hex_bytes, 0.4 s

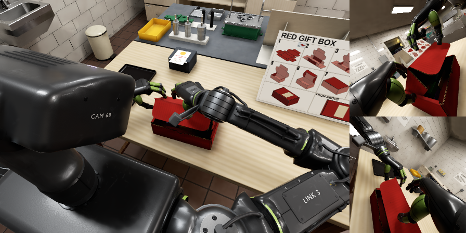R -3 506 464, -14 94 31, -42 -34 84, 68, tips 15 5 124, 23 88 126, 6 88 125, -10 40 66, -22 39 59. L -100 571 553, 59 79 12, -74 60 -31, 53, tips 15 -13 124, 24 -82 126, 6 -80 125, -10 -40 66, -21 -39 59. Base. Camera 1549, -4 77 64, 100 5 0

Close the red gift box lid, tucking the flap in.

8067F48408128007FC49D8008008008008008008008008008008008008008008008107FE7FF7E07E981F7C68008008007FA80F7F7800800800800800800800800800800800800
